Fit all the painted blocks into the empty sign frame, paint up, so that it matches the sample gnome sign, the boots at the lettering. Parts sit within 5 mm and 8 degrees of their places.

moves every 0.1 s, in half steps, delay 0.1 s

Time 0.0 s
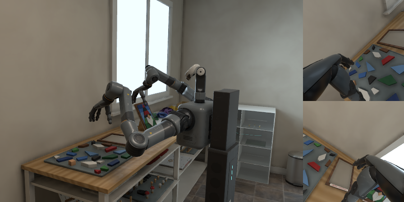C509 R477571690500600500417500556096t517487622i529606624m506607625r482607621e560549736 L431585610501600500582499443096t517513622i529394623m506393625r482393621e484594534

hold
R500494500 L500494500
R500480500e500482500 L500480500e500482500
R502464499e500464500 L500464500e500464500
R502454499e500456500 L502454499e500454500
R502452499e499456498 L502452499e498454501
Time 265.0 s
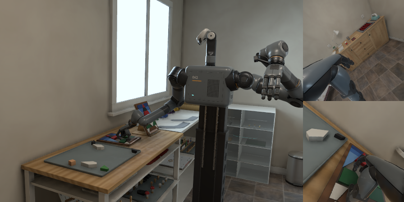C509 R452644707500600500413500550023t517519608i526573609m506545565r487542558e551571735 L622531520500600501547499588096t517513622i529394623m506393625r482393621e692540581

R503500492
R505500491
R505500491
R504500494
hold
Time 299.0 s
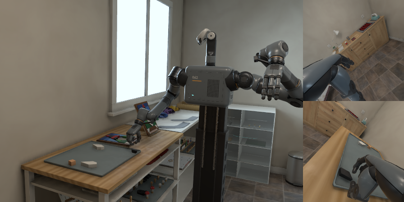C509 R472637664500600500432500427011t517527608i526566609m506544574r487540566e542558745 L622531520500600501547499588096t517513622i529394623m506393625r482393621e692540581

R497514477
R499520470500498500500
R499526477
R499526486
R500522494
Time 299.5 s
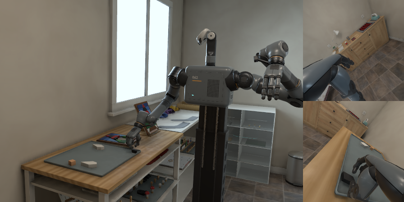C509 R472643658500600500433500426011t517527608i526566609m506544574r487540566e540564741 L622531520500600501547499588096t517513622i529394623m506393625r482393621e692540581

R502512499
R500506500
hold
hold
hold
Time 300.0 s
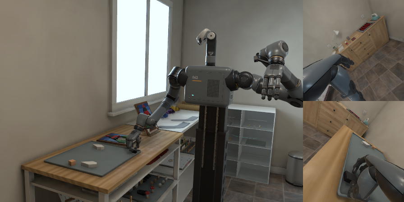C509 R472645657500600500433500426011t517527608i526566609m506544574r487540566e540565740 L622531520500600501547499588096t517513622i529394623m506393625r482393621e692540581

Rt500505500i500495500
hold
Ri500495500
Rt500498499i500499499
Rt501501499i500497498m500500499r500500499
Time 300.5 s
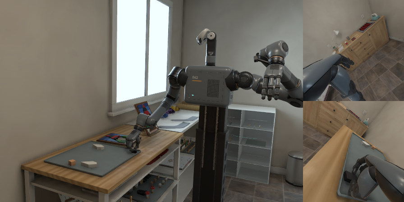C509 R472645657500600499433499426007t517530608i525562609m506544574r487540566e540565740 L622531520500600501547499588096t517513622i529394623m506393625r482393621e692540581

Rt501502498m500500497r500500497
Ri500497499
Rt500503499m500500497r500500497
Ri500497499m500500497r500500497
Rm500500497r500500497
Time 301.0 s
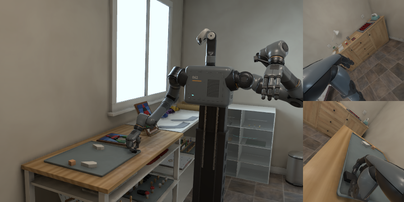C509 R472645657500600499433500426006t517530607i525561609m506544571r487540562e540565740 L622531520500600501547499588096t517513622i529394623m506393625r482393621e692540581

Ri500496499m500500497r500500497
R500494500t501503499m500500497
R500484500502500499500
R499468503502498499500t501504499m500500498r500501499
R494450507500494500500
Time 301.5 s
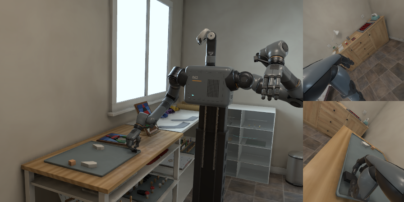C509 R472641658500600500433500426006t517530607i525561609m506544566r487540559e539563742 L622531520500600501547499588096t517513622i529394623m506393625r482393621e692540581

R483448522500480500500
R466462544502458499500m500501499r500501499e406386544
R457474554501450497500e389368529
R460482550499456498500e404382508
R465488546500462500500e444426499
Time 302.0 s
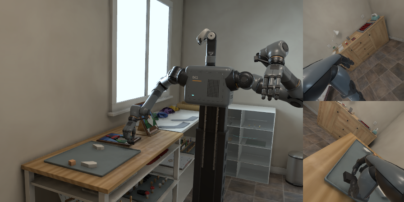C509 R464632667500600501459501409006t517530607i525561609m506545565r487542558e522542749 L622531520500600501547499588096t517513622i529394623m506393625r482393621e692540581

R470490544500464500500e477472496
R469490551500458500500e499512496
R464494562499450498500e510548494
R460498572499444498500e511574485
R458500584499440498500e493566477
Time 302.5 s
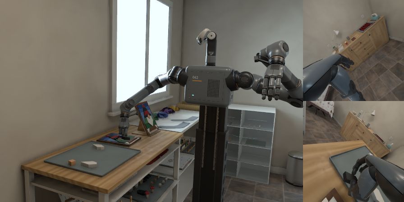C509 R454629684499600501504501400006t517530607i525561609m506545565r487542558e517541748 L623531520500600501547499588096t517513622i529394623m506393625r482393621e692540581

R463502590501438497500
R465502596501438497500
R468504599501440497500
R472512604502442499500
R479518603502446499500
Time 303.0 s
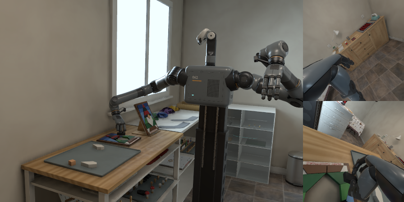C509 R445630707499600499553500415006t517530607i525561609m506545565r487542558e509546742 L622531520500600501547499588096t517513622i529394623m506393625r482393621e692540581

R487520596504452499500e451500470
R491518581504460499500e459494473
R494516565504468499500
R497516546504478499500
R500514528504486499500
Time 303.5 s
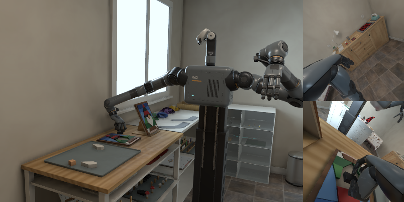C509 R442635729500600499582500442006t517530607i525561609m506545565r487542558e496547733 L622531520500600501547499588096t517513622i529394623m506393625r482393621e692540581

R503510514
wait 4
R500500500
hold
hold
R499500498500498500500
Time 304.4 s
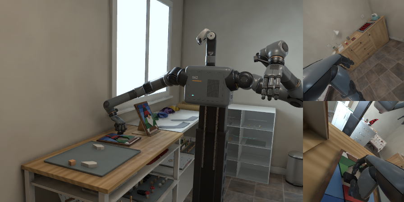C509 R442636731501600501583500444006t517530607i525561609m506545565r487542558e496548732 L622531520500600501547499588096t517513622i529394623m506393625r482393621e692540581

R499500496499494503500
R499502496499492503500
R499502496500492500500
R499504496
R499506498500498500500
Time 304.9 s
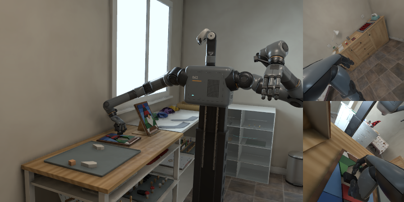C509 R442637730500600500586500449006t517530607i525561609m506545565r487542558e495548732 L622531520500600501547499588096t517513622i529394623m506393625r482393621e692540581

R500508500
R500508500
R500508500
hold
R500502500
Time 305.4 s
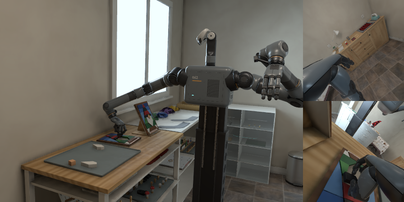C509 R442639730500600500586500449006t517530607i525561609m506545565r487542558e495550731 L622531520500600501547499588096t517513622i529394623m506393625r482393621e692540581

R500504500
R500506500
R500506500
R500504500
hold
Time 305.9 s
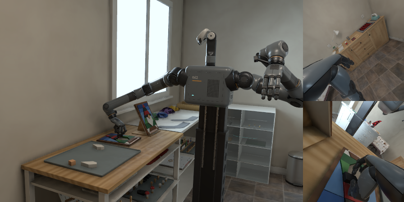C509 R442640730500600500586500449006t517530607i525561609m506545565r487542558e494551730 L622531520500600501547499588096t517513622i529394623m506393625r482393621e692540581

R500502500
R500504500
R500504500
Rt500504499i500496498
R501502502
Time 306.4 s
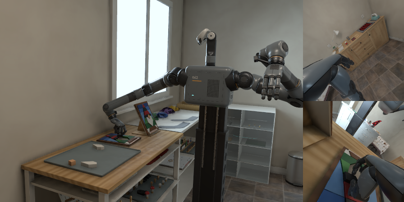C509 R442641730500600500586500449006t517530608i525561609m506545565r487542558e494551729 L622531520500600501547499588096t517513622i529394623m506393625r482393621e692540581

R501504502
R500506500
R499506498
R499506498
R499508498
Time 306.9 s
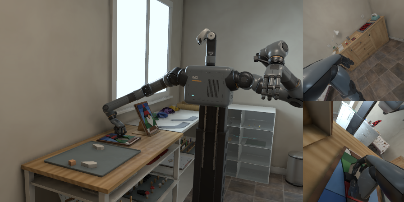C509 R442643730500600500586500449006t517530608i525561609m506545565r487542558e494552728 L622531520500600501547499588096t517513622i529394623m506393625r482393621e692540581

R497506499
R494502502
hold
R499500503
hold
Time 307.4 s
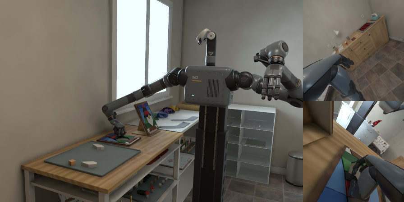C509 R441643730500600500586500449006t517530608i525561609m506545565r487542558e493553727 L622531520500600501547499588096t517513622i529394623m506393625r482393621e692540581

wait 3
Rt500502499i500498499
Rt500499500i500499500
Ri500501500
Rt500498500i500502500
Ri500502500
Ri500502500
Rm500499505r500499504
Rm500499507r500499505
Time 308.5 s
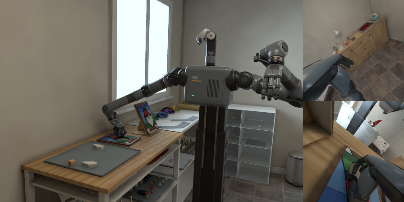C509 R441643730500600500586500449009t517529608i525563609m506545566r487542559e493553727 L622531520500600501547499588096t517513622i529394623m506393625r482393621e692540581

Rt501500500m500499507r500499506
Rm500500505r500499505
Rm500500503
R499496498t500495500i500506500r500500502
R501486497500502500500t500490501i501511500m500500501
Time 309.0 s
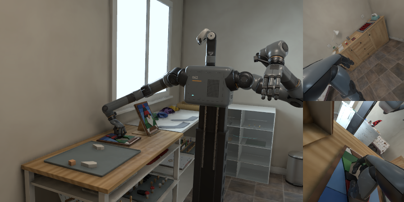C509 R441643730500600500586500449010t517528608i526565609m506544574r487540566e493553727 L622531520500600501547499588096t517513622i529394623m506393625r482393621e692540581

R507476486500512500500t500487501i501513500
R515474468500524500500t500491500
R521476451500540500500
R523476439498554501500e550478549
R520474432497566499500e553478548
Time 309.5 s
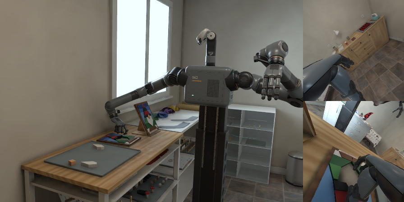C509 R445637720499600501568501427028t517516608i527578609m506544575r487540566e502547738 L622531520500600501547499588096t517513622i529394623m506393625r482393621e692540581

R514476432497570499500e558484542
R504482436497572499500e555490534
R493490440497574499500e546496525
R481494443498576501500
R470494445498574501500e539514510
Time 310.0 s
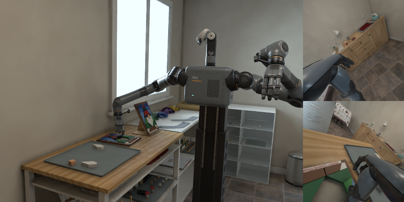C509 R444632703500600501506501400028t517516608i527578609m506544575r487540566e515544746 L622531520500600501547499588096t517513622i529394623m506393625r482393621e692540581

R458496448498572501500e527520502
R447496448501572502500e513526495
R436500448501572502500e497526488
R428508449499568503500e479526480
R424512449499562503500e469532471
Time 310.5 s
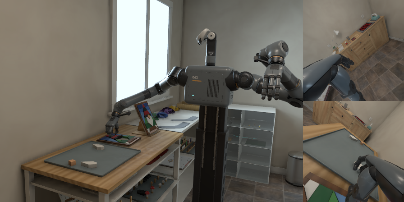C509 R429632690501600500443501418028t517516608i527578609m506544575r487540566e516551744 L622531520500600501547499588096t517513622i529394623m506393625r482393621e692540581

R425514452499556503500e471552460
R431512457500546504500
R445512464501536504500
R463512476501524502500
R478510487501514502500
